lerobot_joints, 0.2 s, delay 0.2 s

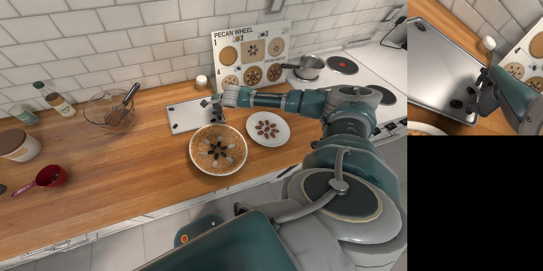R joints 58 64 -83 100 36 -49 66, 557 -301 14, 0 0 -100, 99 -17 0, 12, tips 17 28 106, 17 66 108, 6 44 74, -10 41 66, -21 39 59. Torso joints 819. Base. Head -24 58. Camera 115 -34 616, 48 -21 -85, -41 -91 0
{"j1.pos": 57.5, "j2.pos": 64.3, "j3.pos": -83.1, "j4.pos": 99.9, "j5.pos": 35.9, "j6.pos": -49.4, "j7.pos": 66.1, "grip.pos": 13, "thumb_x.pos": 17.5, "thumb_y.pos": 27.7, "thumb_z.pos": 106.4, "index_x.pos": 17.4, "index_y.pos": 66.2, "index_z.pos": 107.9, "middle_x.pos": 6.4, "middle_y.pos": 43.6, "middle_z.pos": 74.1, "ring_x.pos": -9.9, "ring_y.pos": 40.5, "ring_z.pos": 65.7, "little_x.pos": -21.3, "little_y.pos": 39.3, "little_z.pos": 59.4, "t1.pos": 819.2, "forward.pos": 0.0, "left.pos": 0.0, "turn_left.pos": 0.0, "pan.pos": -24.4, "tilt.pos": 58.2}

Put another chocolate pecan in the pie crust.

{"j1.pos": 55.7, "j2.pos": 63.0, "j3.pos": -83.2, "j4.pos": 98.2, "j5.pos": 33.8, "j6.pos": -48.2, "j7.pos": 67.5, "grip.pos": 13, "thumb_x.pos": 17.5, "thumb_y.pos": 27.7, "thumb_z.pos": 107.1, "index_x.pos": 17.1, "index_y.pos": 65.9, "index_z.pos": 107.8, "middle_x.pos": 6.4, "middle_y.pos": 43.8, "middle_z.pos": 73.7, "ring_x.pos": -10.0, "ring_y.pos": 40.6, "ring_z.pos": 65.7, "little_x.pos": -21.1, "little_y.pos": 39.2, "little_z.pos": 59.4, "t1.pos": 819.2, "forward.pos": 0.1, "left.pos": 0.1, "turn_left.pos": 0.0, "pan.pos": -24.4, "tilt.pos": 58.2}
